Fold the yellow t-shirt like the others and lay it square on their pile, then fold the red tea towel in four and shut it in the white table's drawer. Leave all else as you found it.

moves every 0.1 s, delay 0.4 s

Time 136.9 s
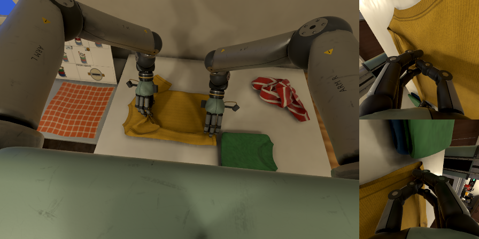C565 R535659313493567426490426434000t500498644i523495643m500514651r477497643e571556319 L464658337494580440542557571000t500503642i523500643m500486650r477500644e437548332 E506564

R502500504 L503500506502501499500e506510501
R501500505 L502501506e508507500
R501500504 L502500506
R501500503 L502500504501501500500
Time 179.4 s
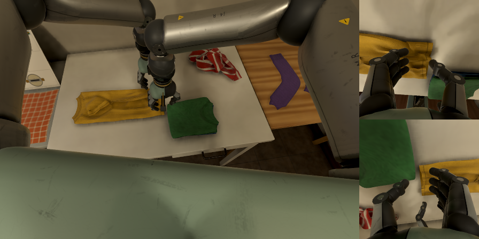C565 R483640337495600506401496486043t500469644i523530646m500529646r477530647e555542320 L469647370497600493599504511043t500531645i523470646m500470646r477470646e424541330 E506564

R494516501 L501506499
R497511501 L501504499
R497507500 L501503499
R499503500
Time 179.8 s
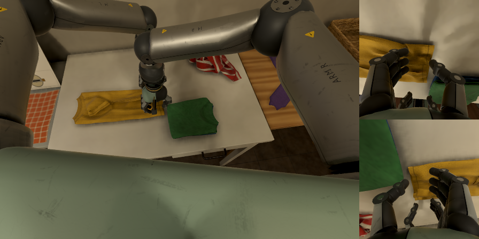C565 R475649339495600506401495486043t500469644i523530646m500529646r477530647e546548319 L469654370497600492599504512043t500531645i523470646m500470646r477470646e425545330 E506564

hold
hold
hold
hold
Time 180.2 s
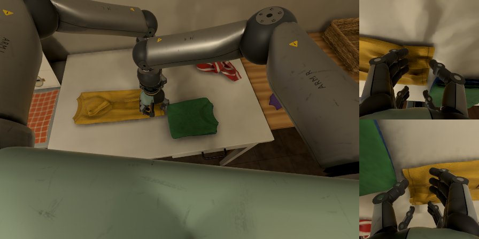C565 R473655340494600506401495486043t500469644i523530646m500529646r477530647e542552318 L470656370497600493599504511043t500531645i523470646m500470646r477470646e426546330 E506564

R502498498
hold
hold
hold
R502502500 L501501499
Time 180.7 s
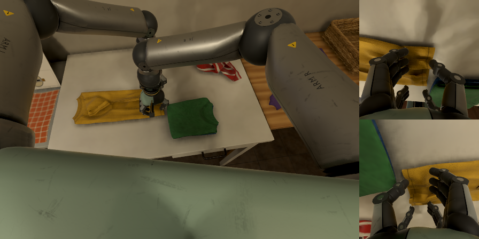C565 R473655340494600506401495486043t500469644i523530646m500529646r477530647e542552319 L470656370497600493599504511043t500531645i523470646m500470646r477470646e426546330 E506564

R502504500 L501504499
R502507500500500499500 L501506499
R503509501 L501506499
R503510501 L501507499500500501500
R502509500 L501508499
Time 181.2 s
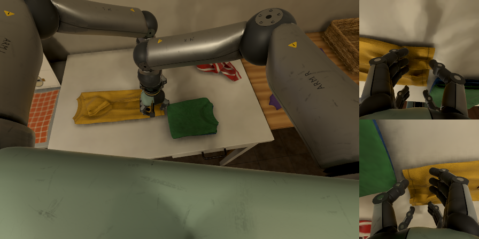C565 R473656340494600506401495486043t500469644i523530646m500529646r477530647e543552319 L470657370497600493599504511043t500531645i523470646m500470646r477470646e426546330 E506564

R502508500 L501506498
R502506500 L501504499
hold
Rt500500501
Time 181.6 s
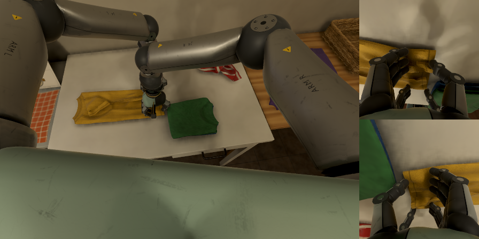C565 R474660340495600506401496486043t500469644i523530646m500529646r477530647e542555318 L470660370496600492599504511043t500531645i523470646m500470646r477470646e427549330 E506564

hold
hold
hold
hold
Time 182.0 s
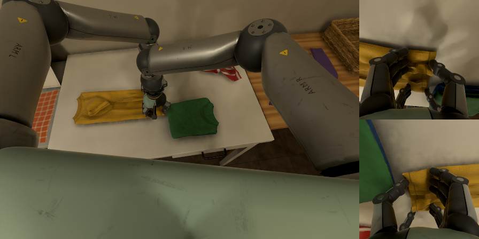C565 R474662341495600506401496486043t500469645i523530646m500529646r477530647e541557318 L470662370496600492599505511043t500531645i523470646m500470646r477470646e428550331 E506564

R501501499 L501501498
R501502499 L501503498
R501503499 L500504499
R501503499 L500504499
Rt500499499
Lt500502501
R501501500
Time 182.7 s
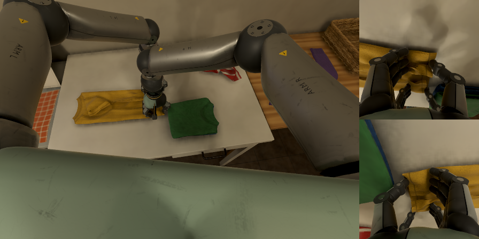C565 R474663341495600506401496486042t500469645i523530646m500529646r477530647e541557318 L470663370496600493599504511043t500531645i523470646m500470646r477470646e428551331 E506564

Rt500499500 L500502498m500501500
R501501499
R501501499 Lt500503501
R501502499m500501501
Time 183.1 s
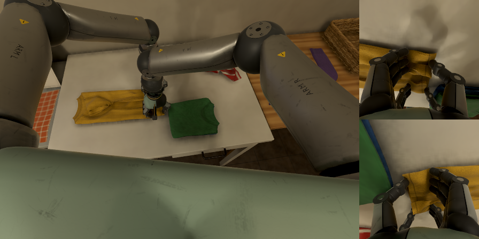C565 R474664341495600506401496486043t500469645i523530646m500529646r477530647e541558318 L470663371497600493599504511043t500530644i523470646m500470646r477470646e428551331 E506564

L500503498
hold
Rt500499501 Lt500503501
Lm500501501
Lt500504501
hold
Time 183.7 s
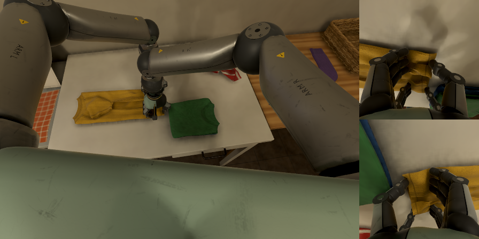C565 R474664341496600507401496486043t500469645i523530646m500529647r477530647e541558318 L470663371497600493599504511043t500531645i523470646m500470647r477470646e428551331 E506564

hold
R500502499t500503500i500497500m500497500r500496500 Lt500498501i500503500m500504500r500503500
R499502499t500507500i500493500m500493500r500493500 L499503498t500493500i500507500m500508499r500507500
R497502499t500510500i500490500m500490500r500490500 L497502498t500490500i500510500m500511499r500510500
R496502499t500512500i500489500m500489500r500489500 L495503498t500488500i500511500m500511500r500511500
R497502498t500507500i500495500m500495500r500494500 L495503497t500495500i500505500m500505500r500505500
R497502498t500505500i500495500m500495500r500495500 L496502497t500496500i500505500m500504500r500505500
R497502498t500502499i500499500m500499500r500498499 L497502497i500501500r500501500
R497502498t500507498i500496499m500497499r500496499 L496502497t500493498i500503499m500504499r500504499
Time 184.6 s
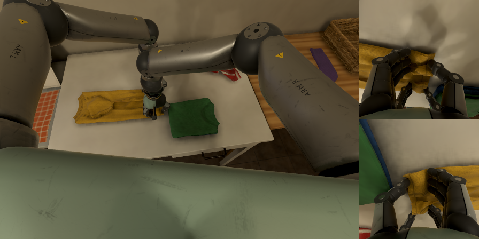C565 R473664341496600507401497486034t500473645i523524646m500524647r477524647e540558318 L469663371497600493599504511032t500527645i523476646m500476647r477476647e427551331 E506564

R497502498t500513496i500494498m500495498r500494498 L496503498t500488496i500506498m500506498r500506498
R496501498t500513495i500494498m500494498r500493498 L496503498t500487495i500506498m500506498r500507498
R497501498t500510496m500495499 L497502497i500505499m500505499
Rt500506498i500497500 Lt500494499
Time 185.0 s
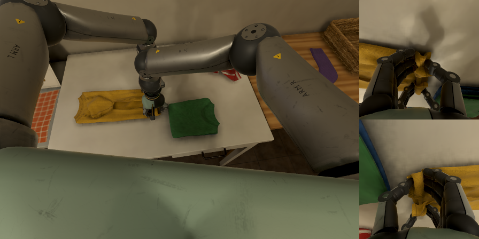C565 R472664341495600507401496486020t500479645i523517646m500517646r477517647e539558318 L468663371497600493599504512019t500520645i523483646m500483646r477483647e426551331 E506564

R501501499t500503500i500499501m500498501 Lt500498500m500502500
R501502499t500501501i500501501m500499501r500500501 L500502498t500500501i500500501m500501501r500500501
Rt500500501 Lt500501501i500499501r500499501
Rt500499501m500500501r500501501 L499503498t500502501m500500501
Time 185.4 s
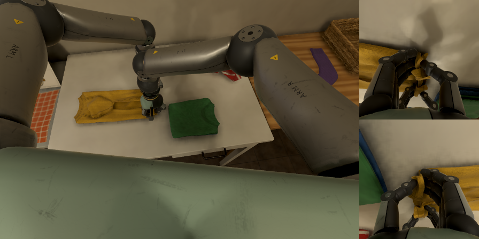C565 R470665341495600506401496486006t500489642i523511644m500513644r477511645e538559317 L466664370497600493599504512005t500511641i523488644m500488644r477488645e426551330 E506564

Ri500502501 Lt500502501i500499501
Rt500499500 Lt500502501r500499501
Rr500501501 Lt500503502i500498501m500499501
Rt500498501m500501501
Ri500502501
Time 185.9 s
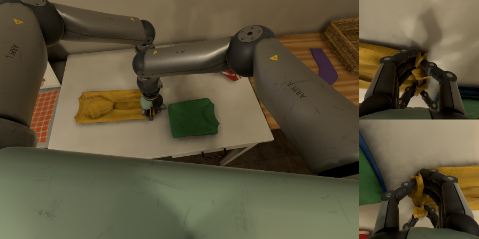C565 R470665341495600507401496486008t500487644i523511645m500512645r477510645e537559317 L466664371496600493599504512006t500512643i523488645m500488645r477488646e425551331 E506564

Rr500502501
Rt500502500i500501501m500500501r500500501 Lt500499500i500500501m500501501r500501500
Rt500506498i500498500m500497500r500498499 Lt500494498i500503500m500503500r500503499
Rt500511496i500495499m500494499r500495498 Lt500490496i500506499m500506499r500506498
Rt500511495r500495498 Lt500489496i500506498m500506498r500506498
R502502499i500496499r500495499 Lt500490496m500506498
Rt500510496m500494499
Lm500507499
hold
Ri500499499m500493498r500496498 Lm500507498
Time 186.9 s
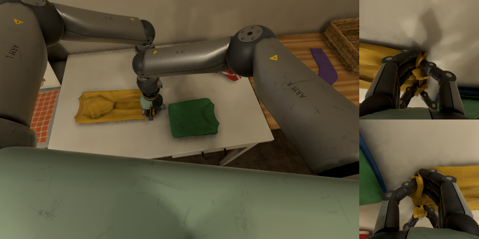C565 R470664341495600507401496486005t500488643i523508645m500511645r477508645e537559317 L466664371496600493599504512004t500511643i523491645m500489646r477491645e425551331 E506564

Rt500510495 L500503498i500503499r500504499
Rt500510496i500499500 Lt500490496
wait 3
R501500498 L500501497
R501498497m500492498 L500500496500501500500
R501496495500501499500i500499499r500496499 L501498494
R501493493 L502494493500501499500m500508498
R500490492501502499500t500510496i500499500 L502491491500501498500
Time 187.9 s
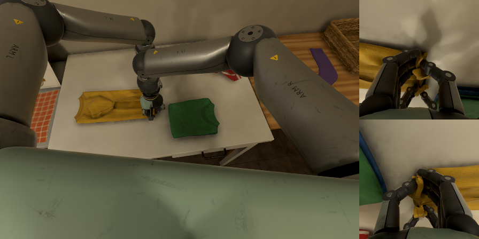C565 R470664341495600507401496486005t500489644i523506644m500512645r477507645e538559317 L466664371496600493599504512003t500510643i523493645m500489646r477493645e426551331 E506564

R500488491501503499500 L503488490500501498500
R500486488501503499500i500499500 L503487489499502499500i500503499
R501485487500503498500r500496499 L504487487499503499500
R503485485500503498500t500510495m500490497 L505486486499503498500
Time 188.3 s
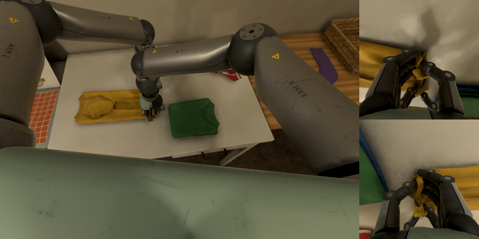C565 R470663339496600506401497487005t500490643i523505644m500512646r477506645e538558317 L466662368497600493599504510003t500509643i523493645m500489646r477493645e424549330 E506564

R503484483500503499500 L506485484t500490496r500504499
R503485481500504499500i500499500 L507486482500503499500
R504486480500504499500 L506487481500504500500
R505487479500503499500 L506488480499503500500m500509497r500504498
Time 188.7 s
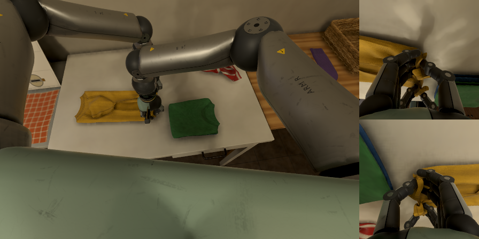C565 R470657335498600508400499491004t500490644i523504644m500512646r477506645e538555317 L468657364499600492600502507003t500509643i523494644m500489646r477493645e420546329 E506564

R504488479500503500500i500499500e503492501 L508489480499503500500t500490495
R504489478500504500500r500496498e500488501 L508489480500503500500
R504488478500504500500e500485501 L507489480500503500500
R504487478499503499500t500511495e499486500 L507489480500504500500
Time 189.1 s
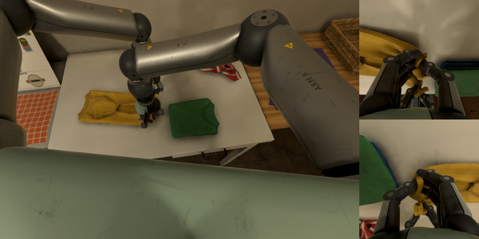C565 R471651327500600508400500497004t500490644i523504644m500512647r477506645e540552318 L470652357500600492600500503003t500509644i523494644m500489647r477494646e416542328 E506564

R504487479499503499500e497483499 L508488481500504500500
R504487480500503500500e499480499 L508488482500503500500
R505486481500502500500 L508487483500503500500
R506485481 L508486483500501501500
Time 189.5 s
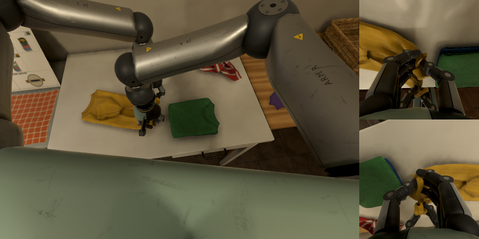C565 R473646318500600509400500502004t500490644i523503644m500512647r477506645e541547318 L473647348500600491600500498003t500509644i523494644m500489647r477494645e414539327 E506564

R507482482e503483499 L508484484
R509482482499499500500e502475497 L509484483500499500500
R511482483e504477497 L509482483
R512482485500498500500e507478497 L508481485499498500500
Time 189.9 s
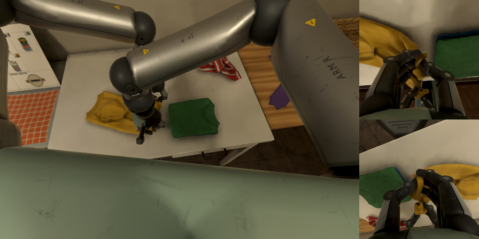C565 R475640310501600509400500506004t500491643i523503644m500513647r477506645e540540318 L476642341500600492600500493003t500509644i523494644m500489647r477494645e414537327 E506564

R512481489500498500500e508475496 L509481488
R512482495500497500500e511479496 L509482493500498500500e507484499
R512483499500496500500e514485498 L509482498500497500500e510478498
R512485502500496500500 L509484501500496500500e508483498
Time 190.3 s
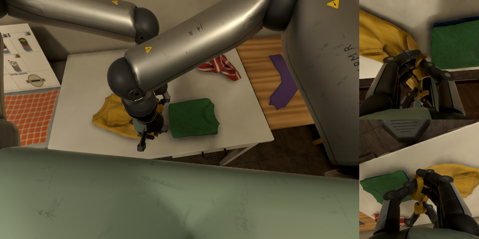C565 R478633303501600508400500506004t500491643i523503644m500513647r477506645e542531317 L479635334499600492600500494003t500509644i523494644m500489647r477494645e414533326 E506564

R513487504500496500500 L509485503500495500500
R512488505500496500500 L508487505500495500500
R510489506500496500500 L507488507500495501500
R509492505500496500500 L506490506500496501500
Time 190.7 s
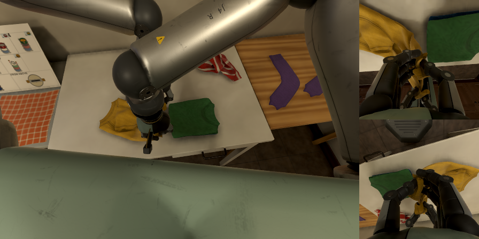C565 R483626301500600508400500501004t500491643i523503644m500513647r477506645e546522316 L483627331500600491600500497003t500509644i523494644m500489647r477494645e416526325 E506564

R508494504500497500500 L505492504500497500500
R506495503 L504494503
R504497502501499500500 L502496502500499500500
R502498501 L501498501
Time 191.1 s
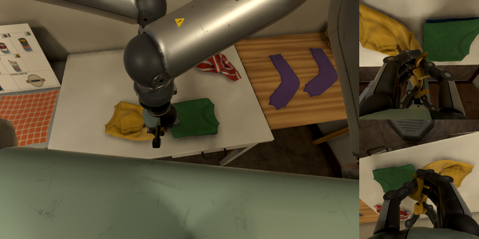C565 R488621303500600508400500495004t500491643i523503644m500513647r477506645e553518315 L486622333500600491600500505003t500509644i523495644m500489647r477494645e419522325 E506564

hold
hold
hold
hold
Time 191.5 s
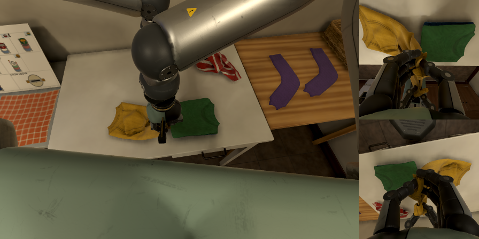C565 R490619305499600508400500492004t500491643i523503644m500513647r477506645e556517315 L487619335500600491600500508003t500509644i523495644m500489647r477494645e420521325 E506564

hold
R501500498
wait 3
R502500500 L503500500
R505501501 L505501501500499500500
R508502502500499500500 L508502503
R511504503 L511503504501499500500
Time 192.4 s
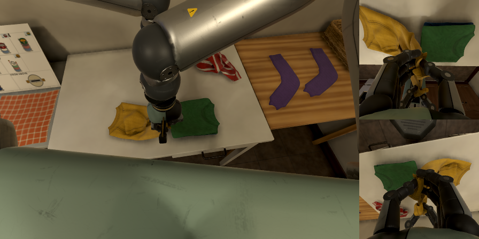C565 R490619305499600509400500491004t500491643i523503644m500513647r477506645e556517315 L487619335500600491600500508003t500509643i523495644m500489647r477494645e420521325 E506564

R515506505500499500500 L515506505501498500500
R519507507500498500500 L518507506
R521509508 L520509507500498500500
R521511507500498500500 L520511508500497500500
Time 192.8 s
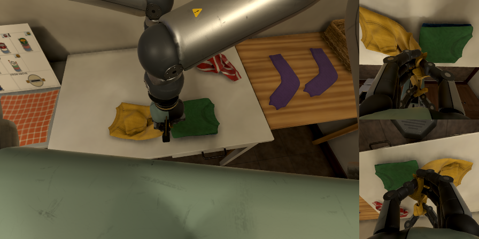C565 R492620307499600509400500491004t500491643i523503644m500513647r477506645e558517315 L490620337501600491600500509003t500509643i523495644m500489647r477494645e422522326 E506564

R521512506500498500500e520506500 L520512507
R521512506e520505499 L519512506501498500500
R520513506500498500500e519506499 L518513505
R519514505 L518514505501499499500
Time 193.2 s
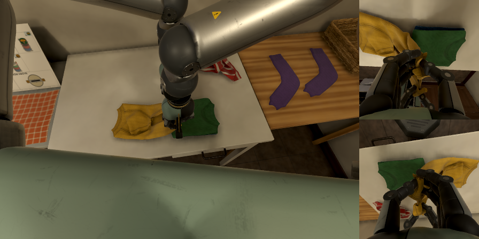C565 R500624310499600508401500488004t500491643i523503644m500513647r477506645e565520316 L497624340501600491599500512003t500509643i523495644m500489647r477494645e429524328 E506564

R519515505501499500500 L518515505501499499500
R518516505 L517516505500498500500
R518517504500499500500 L517517504
R518518504500499500500 L517518504501499500500
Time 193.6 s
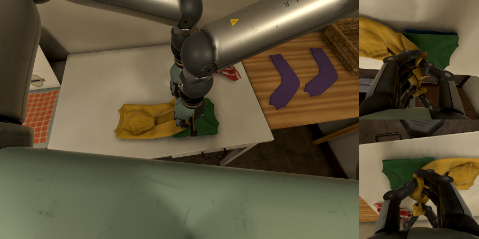C565 R509630313499600508401500485004t500491643i523503644m500513647r477506645e573522316 L505630343501600492599500514003t500509643i523495644m500489647r477494645e438529330 E506564

R517518504 L516518503
R517517503501499500500 L516517503501499499500
R518518503 L517517503
R517517503 L516517503
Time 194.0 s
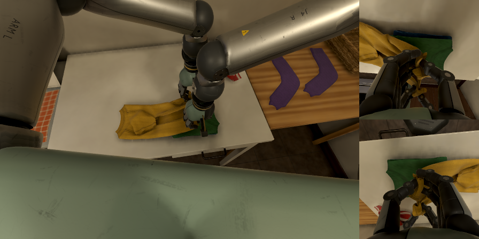C565 R517637316499600508401500484004t500491643i523503644m500513647r477506645e581527315 L513638345501600491599500516003t500509643i523495644m500489647r477494645e447534331 E506564

R516517502 L515516502500500500500
R514515502e511508497 L513514502
R510513502e508506498 L511512502
R508510501 L508510501
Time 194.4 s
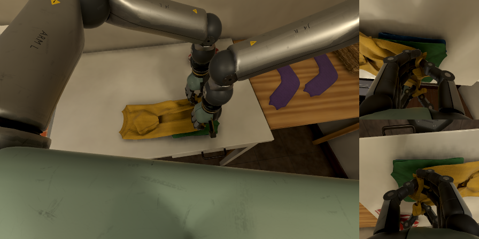C565 R525645318499600508402500483004t500491643i523503644m500513647r477506645e587533314 L521646347502600492598500517003t500509643i523495644m500489647r477494645e455540331 E506564

R505507500 L505507500
R504504500 L503504500i500502500
Lm500510497
L501503499
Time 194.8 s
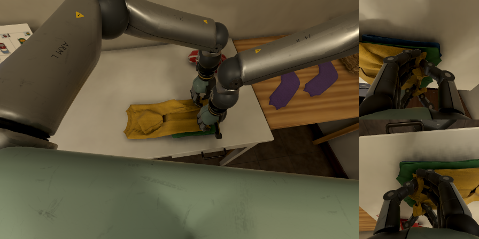C565 R531652319499600508402500483004t500491643i523503644m500513647r477506645e592537313 L526652348502600492598500517003t500509643i523495644m500489647r477494645e462546329 E506564

hold
Li500502499
hold
hold
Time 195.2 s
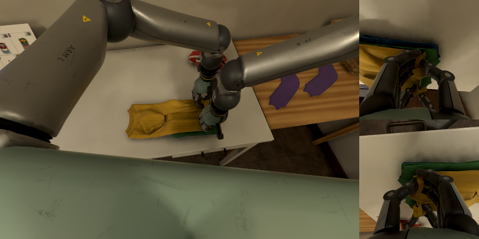C565 R532653320499600508402500482004t500491643i523503644m500513647r477506645e594538313 L527653349501600492598500518003t500509643i523495645m500488647r477493645e465547329 E506564

hold
R500498499 L501501499
R500496499 L501498498
R500494498 L501495498
R500493497 L500493497
R500494496 L499493496
R499496496 L499496496
R499500496 L499499496
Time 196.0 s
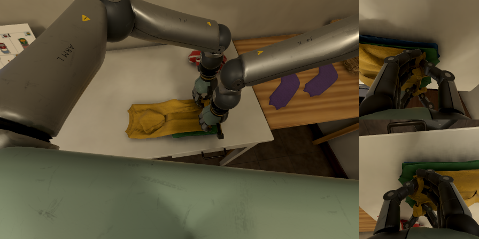C565 R532652319499600508402500482004t500491643i523503644m500513647r477506645e594538313 L528652349502600492598500517003t500509643i523495645m500488647r477493645e465546329 E506564

R499503496 L500502495
R500504496 L500503496
R500504497 L500503497
hold
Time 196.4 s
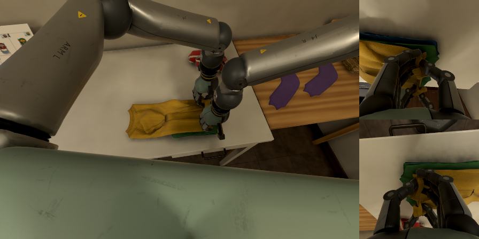C565 R533651318499600509402500483004t500491643i523503644m500513647r477506645e594536312 L528650348502600492598500517002t500509643i523495644m500489647r477493645e464545329 E506564

R499500498 L499500498
hold
hold
hold
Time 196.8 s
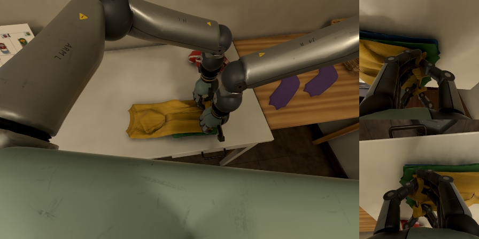C565 R533653317499600508402500482004t500491643i523503644m500513647r477506645e594538312 L528652346502600492598500517002t500509643i523496644m500489647r477493645e464546329 E506564

hold
L498500499
R498499499
L498500499
L498500499
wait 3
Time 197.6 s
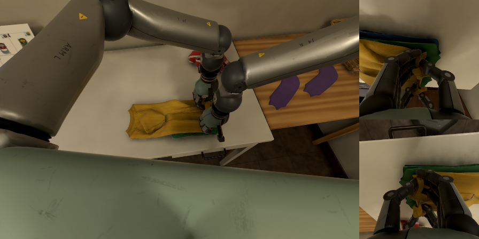C565 R533653317499600508402500482004t500491643i523503644m500513647r477506645e594538313 L528652346502600492598500517002t500509643i523496644m500489647r477493645e464546329 E506564

Rt500507496i500502500m500492497r500498499 Lt500493496i500499500m500507497r500501499
R500500499t500495500i500513502m500503499r500509501 Lt500506500i500488502m500496499r500491501
Rt500481502i500523503m500515500r500522502 L500500499t500520502i500481503m500484500r500481502
Rt500477502i500519502m500518500r500520501 Lt500524502i500477502m500482500r500481501
Rt500479501i500518501m500516500r500518500 Lt500521501i500482500m500484500r500483500
Rt500488500m500508500 L499499499t500511500i500489500m500489500
Rt500495500r500505500 Lm500492500r500494500
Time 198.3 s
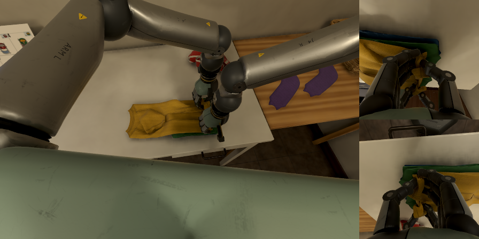C565 R533653317499600508402500482008t500489643i523510645m500514646r477510646e594538313 L528652346502600492598500517007t500511643i523490645m500487646r477489646e464546329 E506564

Lm500494500
hold
R500499500
L500499499m500499500
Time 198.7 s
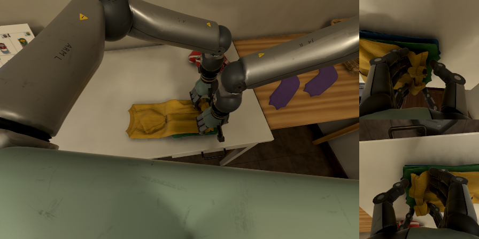C565 R533653317499600508402500482046t500467645i523530647m500531647r477531646e594538312 L528652346502600492598500518046t500533645i523470646m500469646r477470646e464546329 E506564

R501499499 L501499499
R501499499 L501499499m500501500
R501499499 L501500499m500502500
R501500500 L501500500m500503500
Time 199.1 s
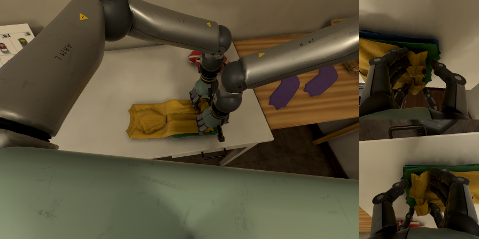C565 R533653317499600508402500482047t500467645i523532647m500531647r477531647e594538312 L528652346502600492598500518050t500533645i523469647m500465646r477469646e464546329 E506564

R501500500 L501499500
R502499499 L502499499
R502499499 L502499499
R502499500 L502499499
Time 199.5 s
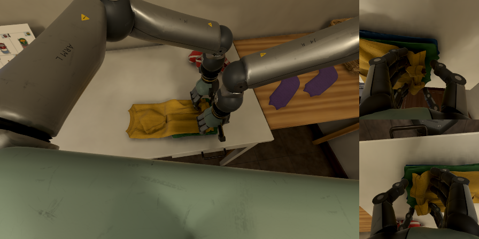C565 R534653317499600508402500482047t500467645i523532647m500531647r477531647e595538312 L529652346502600492598500517050t500533645i523469647m500466646r477468646e465546329 E506564

R502499500 L502499500
R502499499
R502499499 L502499499
R502499500 L503499499
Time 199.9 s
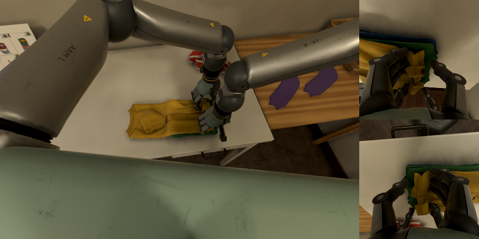C565 R535653317499600508402500482047t500467645i523532647m500531647r477531647e596538312 L530652347502600492598500518048t500533645i523469647m500467646r477468646e466546329 E506564

R502500500 L503499500
R503500500 L502500500
R503499500 L502500499
L502499499500500500500
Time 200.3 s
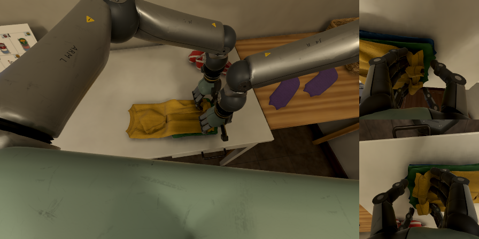C565 R536653317499600508402500482047t500467645i523532647m500532647r477531647e597538311 L531652347502600492598500518048t500533645i523469647m500468646r477468646e467547328 E506564

R500499499
hold
hold
R499496499 L499496499
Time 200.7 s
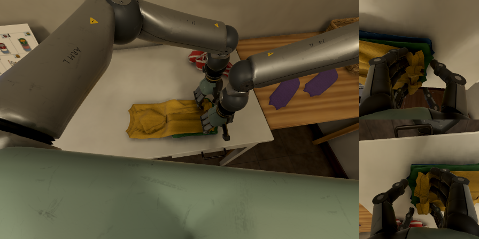C565 R537653318499600508402500482047t500467645i523532647m500532647r477531647e599538310 L533652347502600492598500517048t500533645i523468647m500468646r477468646e469547328 E506564

R499491499 L499491500
R499486500e501488498 L498486500
R498482500e499485498 L497482500
R497481500 L497480499
R497481499 L498480499
